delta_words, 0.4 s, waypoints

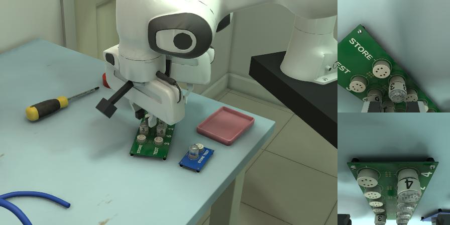R 10 544 932, -7 90 -43, 99 0 -16, 80. L -26 542 842, 5 100 6, -69 -1 73, 23. Camera 595, 2 53 85, 100 -4 0

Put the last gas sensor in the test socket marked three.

R down 1 away 1 tipaway 0 L left 3 down 3 away 4 tipnear 3 cw 7 tipleft 3
